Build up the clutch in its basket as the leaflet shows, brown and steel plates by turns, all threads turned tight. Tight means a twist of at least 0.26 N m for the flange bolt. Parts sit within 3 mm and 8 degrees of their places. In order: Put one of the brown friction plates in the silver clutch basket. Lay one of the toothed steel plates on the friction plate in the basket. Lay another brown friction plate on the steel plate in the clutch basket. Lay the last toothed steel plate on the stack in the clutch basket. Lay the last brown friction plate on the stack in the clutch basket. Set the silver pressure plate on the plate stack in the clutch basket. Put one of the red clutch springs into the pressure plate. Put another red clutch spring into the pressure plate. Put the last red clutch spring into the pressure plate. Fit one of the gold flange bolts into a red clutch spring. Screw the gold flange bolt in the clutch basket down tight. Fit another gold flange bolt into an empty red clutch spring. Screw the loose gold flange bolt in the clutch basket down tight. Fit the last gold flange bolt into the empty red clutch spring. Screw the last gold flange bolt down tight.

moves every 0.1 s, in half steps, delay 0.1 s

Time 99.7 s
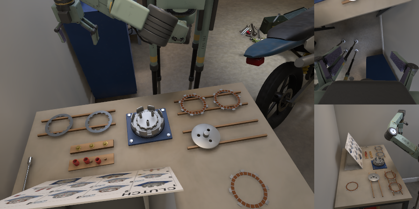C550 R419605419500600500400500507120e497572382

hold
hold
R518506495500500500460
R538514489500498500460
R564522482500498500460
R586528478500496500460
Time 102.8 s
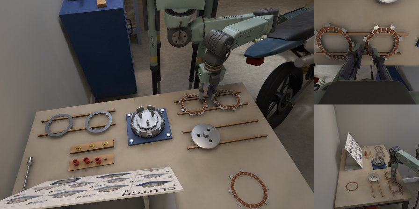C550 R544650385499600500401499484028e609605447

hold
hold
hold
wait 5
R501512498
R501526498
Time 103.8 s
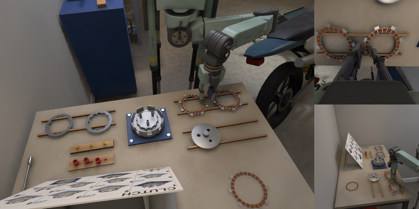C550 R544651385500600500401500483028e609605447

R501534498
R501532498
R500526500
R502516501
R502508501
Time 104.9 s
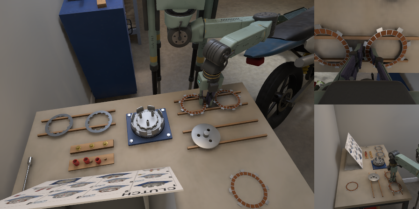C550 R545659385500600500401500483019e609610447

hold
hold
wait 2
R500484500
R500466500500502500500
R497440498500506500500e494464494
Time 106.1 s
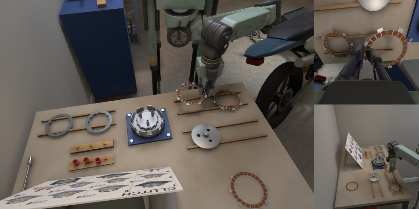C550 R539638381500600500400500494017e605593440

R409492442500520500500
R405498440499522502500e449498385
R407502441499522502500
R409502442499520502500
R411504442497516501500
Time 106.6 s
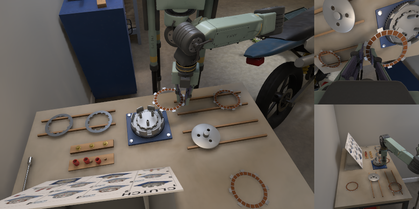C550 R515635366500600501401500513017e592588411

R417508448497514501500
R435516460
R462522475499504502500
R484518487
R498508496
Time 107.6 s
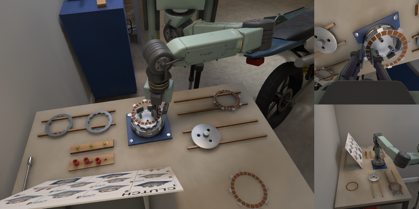C550 R496639354500600500403500524017e577588393

hold
hold
R497510501497500491500
R497520501494500480500
R494524501493500474500
R494522501494498477500
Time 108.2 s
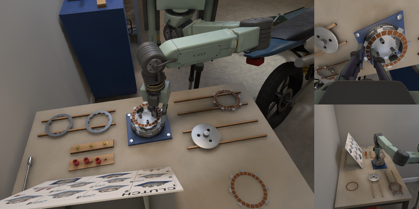C550 R496642354510600498403510523017e574586391

R496518499493500481500
R497516501495500485500
hold
R500502500499500497510
R500500500500500500508
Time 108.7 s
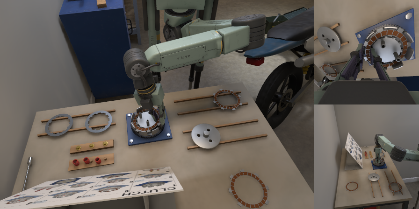C550 R495646354523597494405524522017e566582387

hold
hold
hold
hold
hold
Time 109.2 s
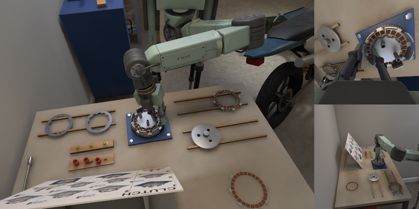C550 R495646354523597494405524522025e566582387

hold
R500482500
R496466502
R474458507501494503500
R448462514501486506500
R423484519502474508500e449498471
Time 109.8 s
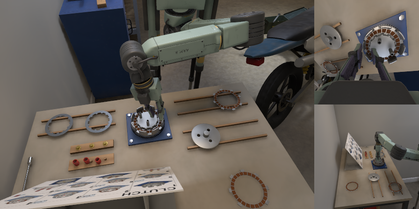C550 R491639355521598495404522519025e565580388

R407508525502466511500e443512463
R399522527502460516500e444538454
R399526527499458516500e446540458
R401526526499458516500
R401524526496460517500
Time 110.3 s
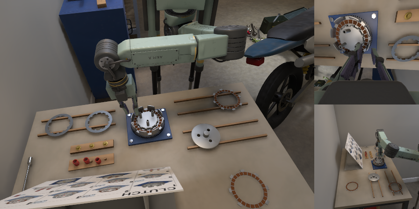C550 R466642362511599501401511487025e550584378

R403524524495464516500e443522474
R412526521497470512500e445538471
R434530516499480509500e457532479
R463528509e476518489
R485518505498498503500
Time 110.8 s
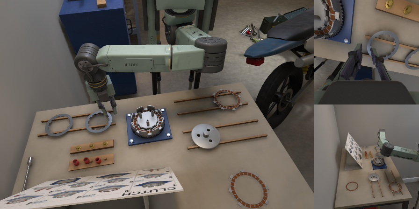C550 R445649367501600501408501461025e535590371

R496508499
R501504498
hold
hold
hold
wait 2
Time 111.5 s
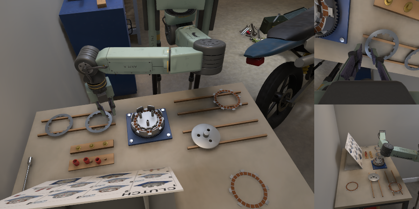C550 R444651367500600500408500461025e534592371

R500512500
R497524501
R497532501
R497532501
R500526500
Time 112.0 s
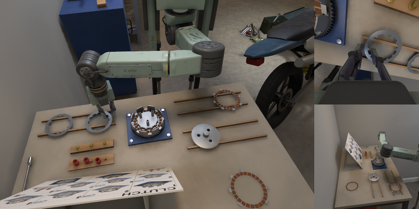C550 R443656367500600500408500461025e534593370

R500518500
R500510500
hold
hold
R500498500500500500485
hold
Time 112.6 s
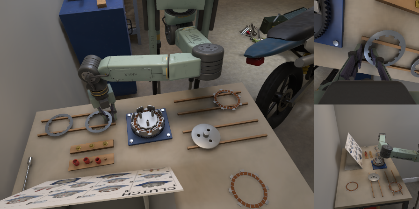C550 R443659367500600500408500461025e534595370

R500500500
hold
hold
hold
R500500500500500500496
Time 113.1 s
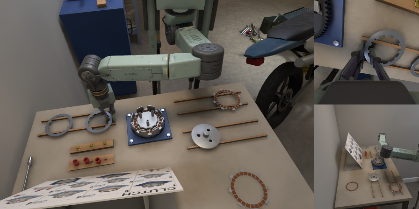C550 R443659368500600500408500461014e534595370

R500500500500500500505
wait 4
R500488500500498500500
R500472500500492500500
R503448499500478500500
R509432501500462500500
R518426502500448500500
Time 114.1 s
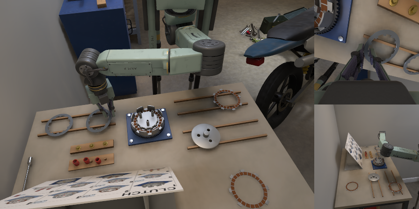C550 R444651367500600500413500450015e534592371

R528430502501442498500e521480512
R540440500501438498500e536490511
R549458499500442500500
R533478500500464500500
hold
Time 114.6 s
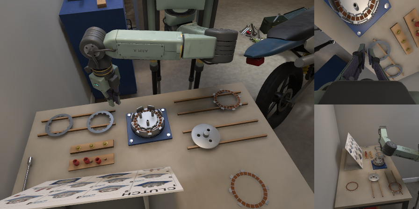C550 R453636368499600499449499414009e542585375

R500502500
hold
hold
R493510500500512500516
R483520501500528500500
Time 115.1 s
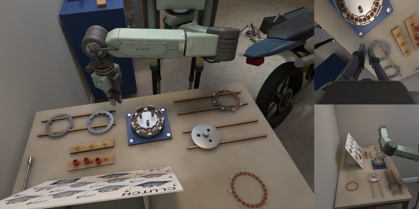C550 R454636368500600500450500413009e543584376

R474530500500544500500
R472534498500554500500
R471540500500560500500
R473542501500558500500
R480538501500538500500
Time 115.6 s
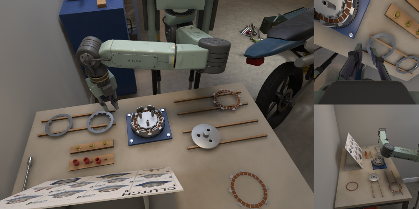C550 R447645368500600500417500444025e537591372

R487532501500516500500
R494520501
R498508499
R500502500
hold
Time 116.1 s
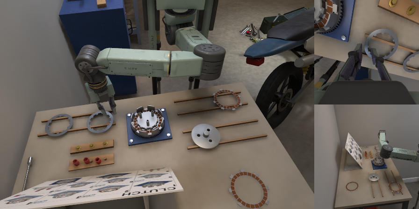C550 R444651368500600500411500454025e534596370

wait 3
R500514500
R501526498
R501536498
R500534500
R500530500
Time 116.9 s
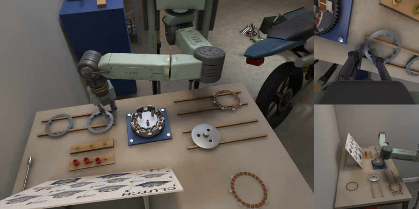C550 R445656368500600500411500454025e535598369

R500520500
R500510500
hold
hold
R500498500500500500485
hold
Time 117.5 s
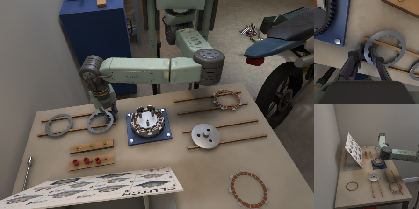C550 R444660368500600500411500454025e535600369

hold
hold
hold
hold
R500500500500500500496
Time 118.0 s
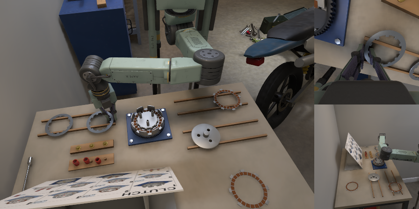C550 R444660368500600500411500454014e535600369

R500500500500500500505
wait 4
R500486500500496500500
R500466500500490500500
R506440499500472500500
R512422500500454500500
R526416500500440500500
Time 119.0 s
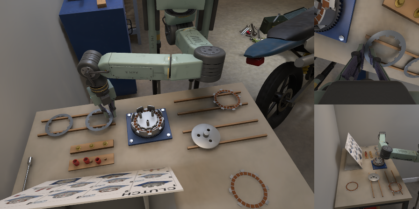C550 R445651368500600500419500442014e536593371

R539424502500434500500
R557444501500432500500
R569466500500432500500
R579484500501432498500e571504523
R587494499501432498500e579516526
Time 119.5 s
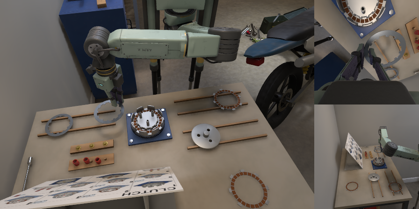C550 R457636368499600499461499408014e547584377

R591504500503436499500
R592508503501442498500
R571514501500460500500
R543520500500482500500
R520518499501494498500
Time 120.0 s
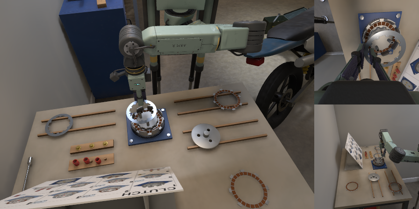C550 R480637368499600500515500401014e569586388

hold
R500502500
hold
R500502500
hold
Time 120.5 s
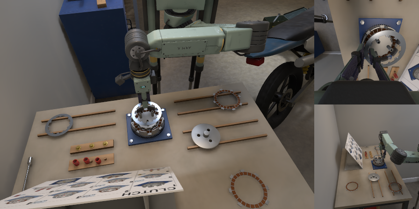C550 R482639368500600500516500401014e570586388

hold
hold
R500510500509500501500
R499520497519500503500
R501526496524500504500
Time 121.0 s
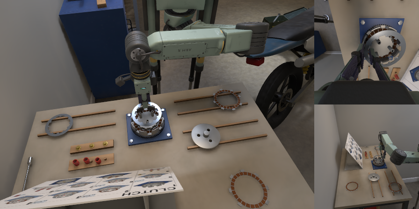C550 R482641368499600504516504401014e570587387

R499524497521502504500
R498518499517502504500
R499514497513500502500
R501508498509500501500
R500504500503500502510
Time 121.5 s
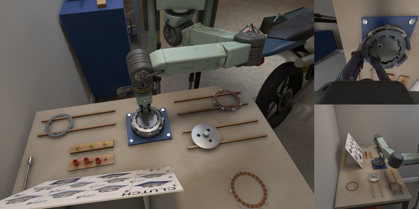C550 R482646367497598521515522404014e569595384

R500500500500500500507
hold
hold
hold
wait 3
R500480500
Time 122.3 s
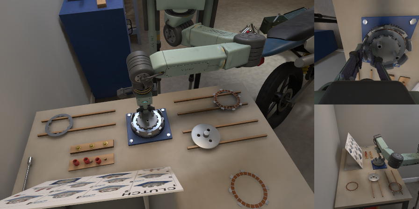C550 R482646367497598522515522404021e569595383

R503462502
R528452509497508501500
R556458513497518501509
R585476520496528499500
R600500523496536499500e570492565
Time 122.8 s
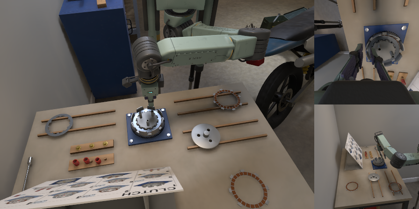C550 R490637369498598520507520402022e573592387

R608510525496542499500e575492578
R608512525496546499500e571490585
R608512525493550500500e570504589
R606512524493552500500e565502598
R606514524493554503500e559500611
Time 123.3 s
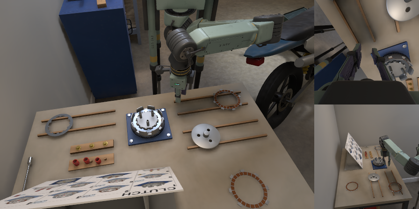C550 R521639376505599512462513408030e595592413

R609514527495556504500e554502622
R607512527495554504500e545504625
R605512526495554504500e535508626
R606512524495552504500e526514625
R606512524495550504500e514512624
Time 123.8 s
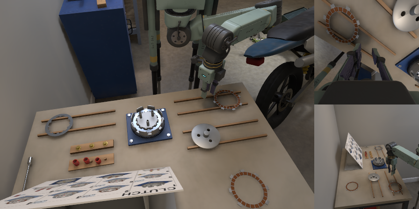C550 R549643383504600504422506437030e607595447

R603512525497548505500e503504619
R607512527497546505500e497512610
R603514525498540503500e499534585
R597518523498534503500e498544565
R571522516499522502500e499538542
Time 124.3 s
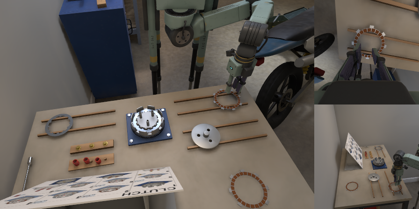C550 R574646389500600500405500468030e607599470

R543524511500512500500
R518518505
R504508501
R501502498
hold
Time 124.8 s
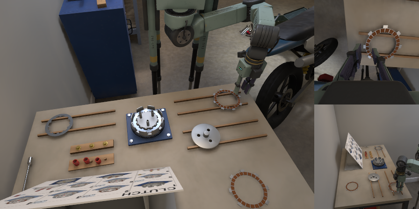C550 R582650391500600500403500476030e607606477

R500502500
hold
hold
hold
R500512500
R500524500
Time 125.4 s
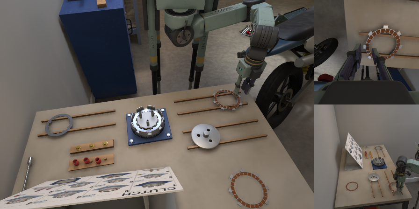C550 R583651391500600500403500476030e607606477

R500532500
R500532500
R500528500
R500518500
R500510500
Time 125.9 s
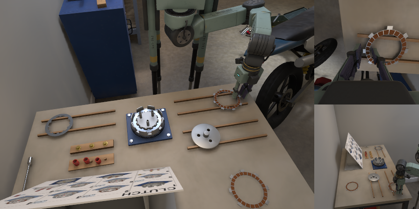C550 R583658391500600500403500476030e607610477

hold
hold
R500498500500498500486
hold
R500500500500500500500
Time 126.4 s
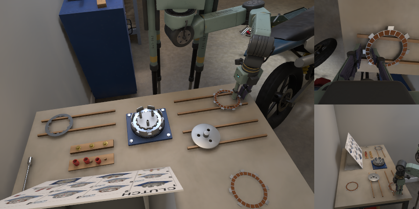C550 R583659391500600500403500475027e607610477

hold
hold
hold
R500500500500500500496
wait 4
R500486500500498500500
R500466500500496500500
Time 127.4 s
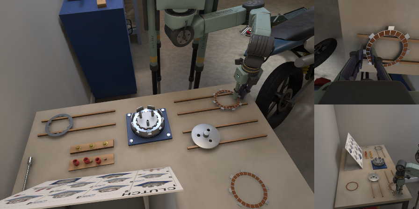C550 R583659391500600500403500475019e607610477

R496440499500488500500
R488420497500480500500e489428495
R469412492500472500500e481398490
R447414489502466501500e478402478
R423442483502462501500e491442458
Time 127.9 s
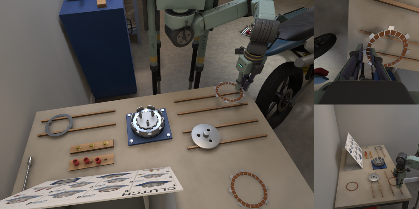C550 R578640390501600500409500459019e604591475

R404472478499460502500
R394490476499456502500
R393498477499454502500e497478421
R391500476499454502500e501494407
R391502476501454503500e502506396
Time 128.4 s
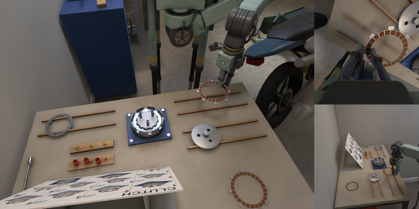C550 R555634385501600500428501430019e602582461

R391502476499452502500e494508386
R393502477499454502500e484504386
R391500476499454502500e474506380
R394500476499454502500e463504382
R391500476499454502500e453508378
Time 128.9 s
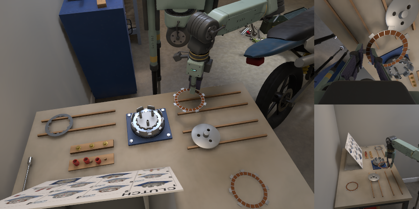C550 R527634379501600500464500407019e599582432

R391500476499456502500e443512379
R391502476499460502500e434502392
R394502476499464502500e425500403
R397502478499468502500e423512406
R403506479499472502500e420518414
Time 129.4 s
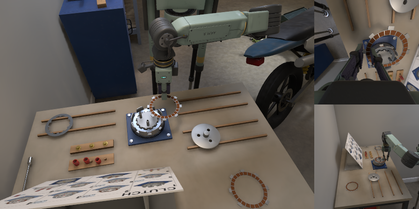C550 R498634373501600500501500400019e583582402

R427516483499480502500e440512442
R458522491
R483514496499498502500
R495508497
hold
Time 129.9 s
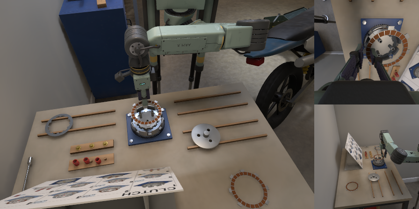C550 R481638370500600500516500401019e569585388

R500502500
hold
hold
hold
R501516503
R501534503
